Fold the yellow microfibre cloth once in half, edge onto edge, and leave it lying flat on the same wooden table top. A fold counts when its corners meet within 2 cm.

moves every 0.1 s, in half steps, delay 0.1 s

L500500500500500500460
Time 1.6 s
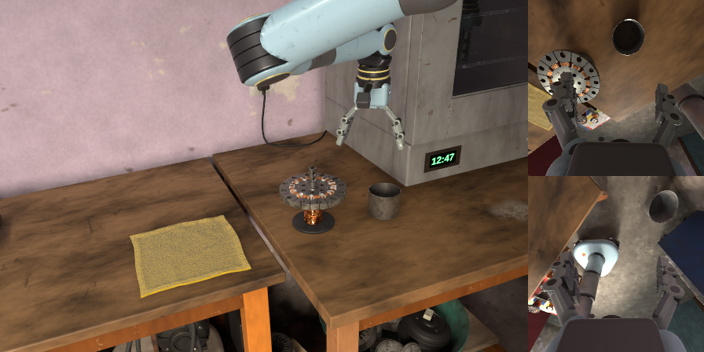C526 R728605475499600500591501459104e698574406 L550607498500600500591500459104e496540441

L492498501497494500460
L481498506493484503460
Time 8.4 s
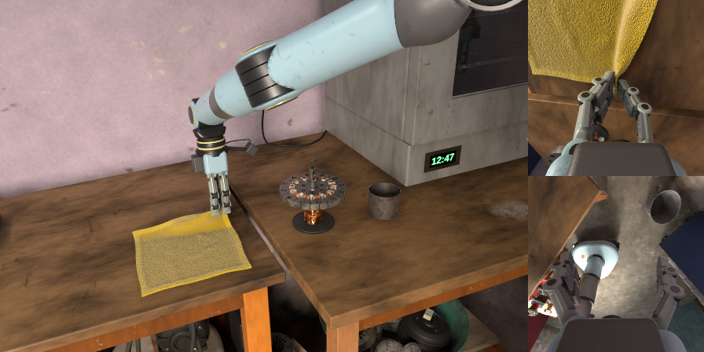C526 R728615474499600500591501459104e698584406 L465640496505598480468520593005e498550446

L527472428463500483500
L532478415466498483500
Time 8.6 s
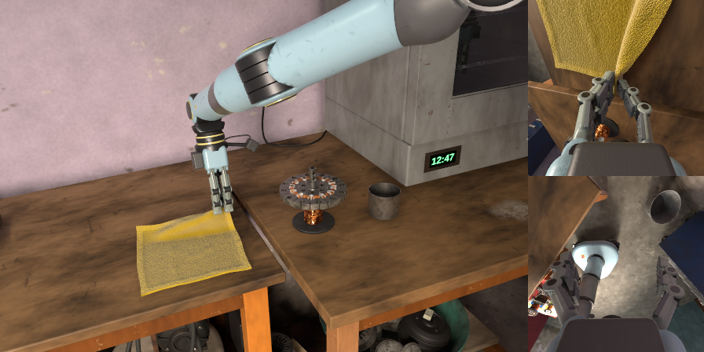C526 R728615475499600500591501459104e698584406 L467637490510595469470533590005e498549446

L536488403469498485500
L535506400477500488500
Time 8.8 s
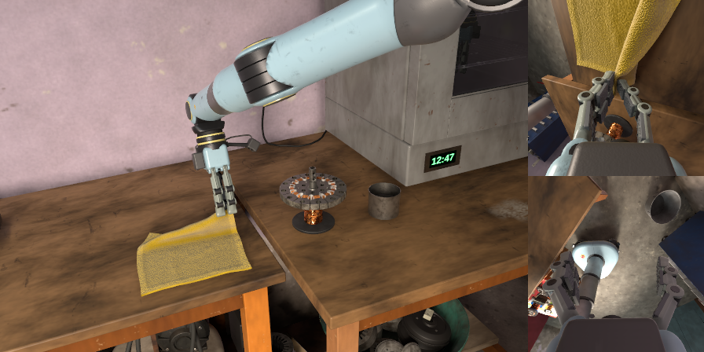C526 R728615475499600500591501459104e698584406 L471636482515590459471544585005e495547442

L533522410487500491500
L524534439
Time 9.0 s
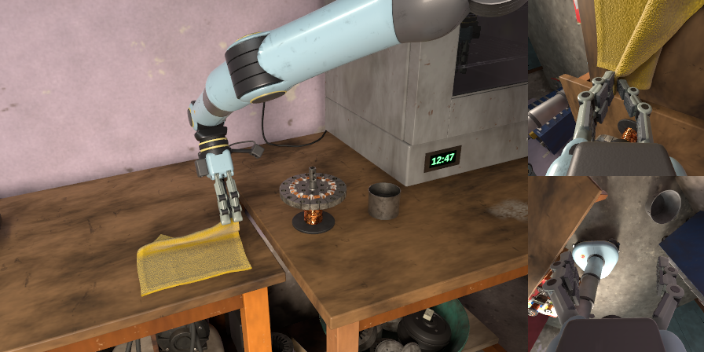C526 R728615474499600500591501459104e698584406 L474637472518586452473551582005e492544438

L515538466
L508526486
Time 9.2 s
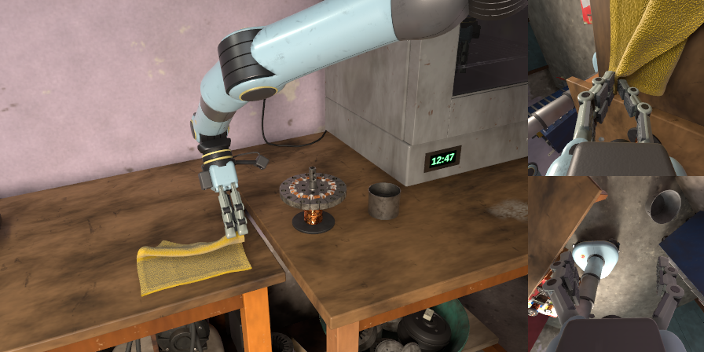C526 R728615474499600500591501459104e698584406 L476640466519585451474552581005e492546435

L504510495498500499500
hold
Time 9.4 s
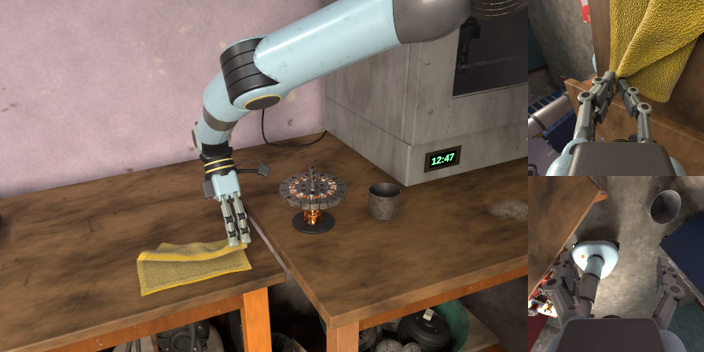C526 R728615475499600500591501459104e698584406 L477643465520585451474552581005e493547435

hold
hold
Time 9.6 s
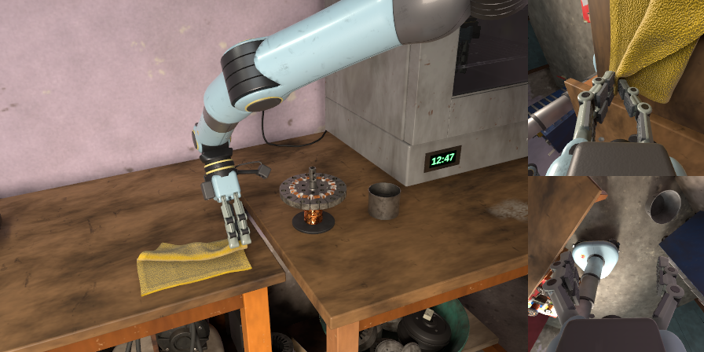C526 R728615474499600500591501459104e698584406 L477643465520585451474553581005e493548435

L503506492
L506514485
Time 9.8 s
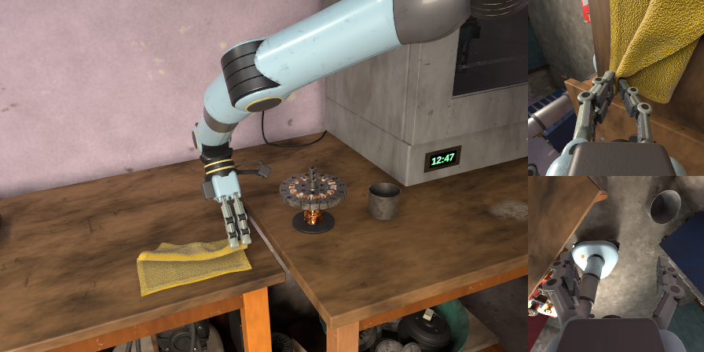C526 R728615475499600500591501459104e698584406 L477643465520585451474553581005e493548435

L507512483
L504506491500500500519
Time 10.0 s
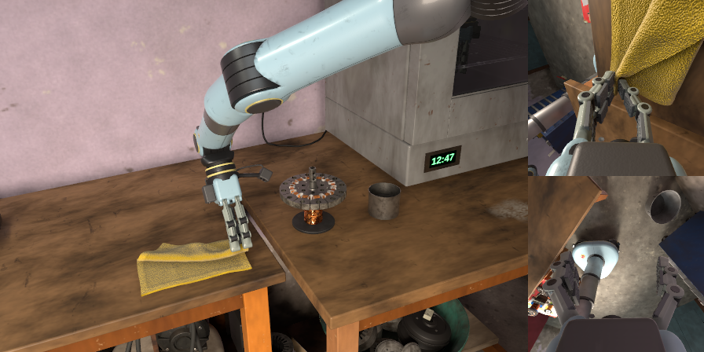C526 R728615474499600500591501459104e698584406 L478645463520585451474553581006e493548434

hold
L500496500
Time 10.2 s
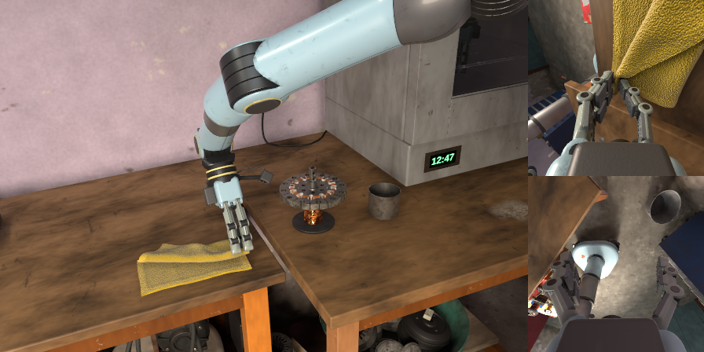C526 R728615474499600500591501459104e698584406 L478645463520585451474553581023e493548434

L497486500
L492478501501502498500
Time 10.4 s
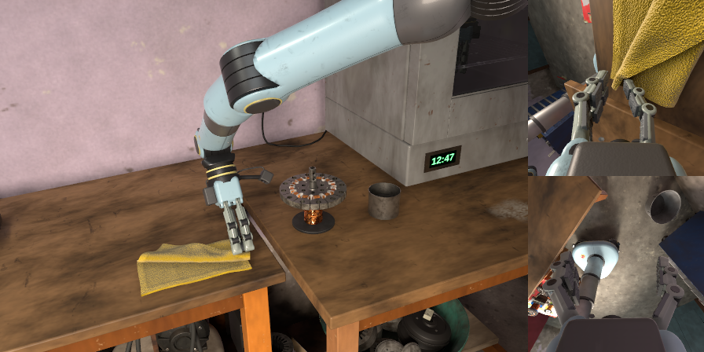C526 R728615475499600500591501459104e698584406 L478644463520585451474553581024e492547434

L477472508502510497500
L461468516502516494511
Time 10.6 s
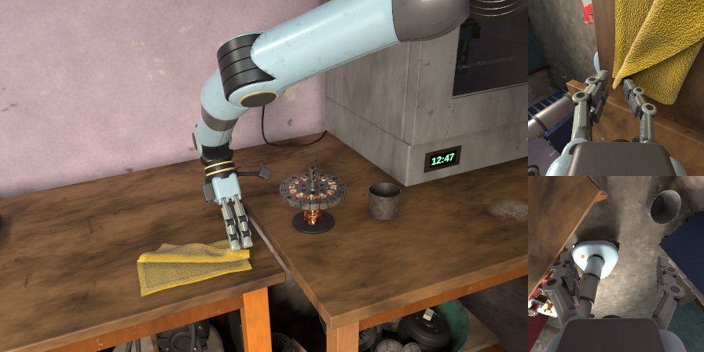C526 R728615474499600500591501459104e698584406 L476642463519585451477552582024e491544435

L441470527506524492500
L428476535513532489500
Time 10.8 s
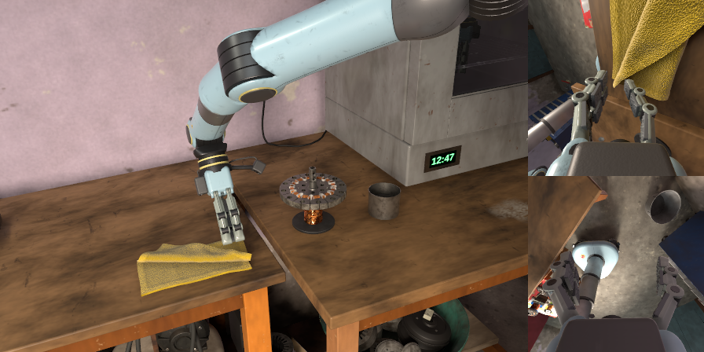C526 R728615474499600500591501459104e698584406 L470638466518585451484552584035e492545437

L420482536520536492500
L420488536527538497500
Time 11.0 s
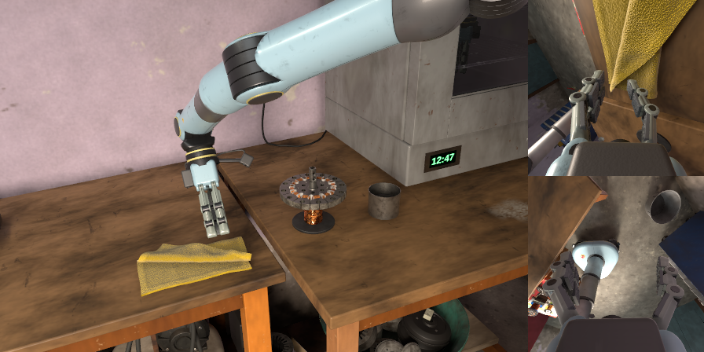C526 R728615475499600500591501459104e698584406 L460636471514589456500544590035e494547440

L422494533533538502500
L428500532536536504500
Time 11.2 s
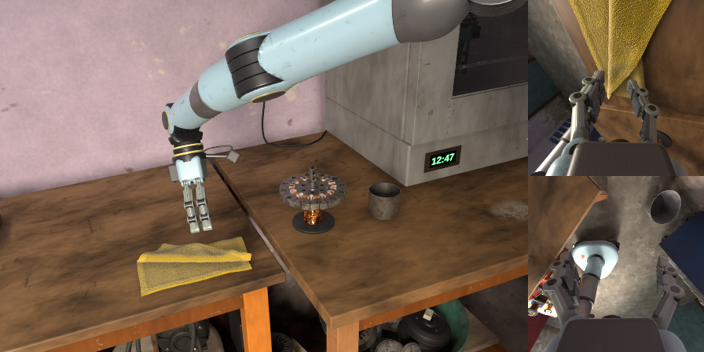C526 R728615475499600500591501459104e698584406 L453635474509593465512534593035e494545441

L432504530539532508500
L439508527542528510500
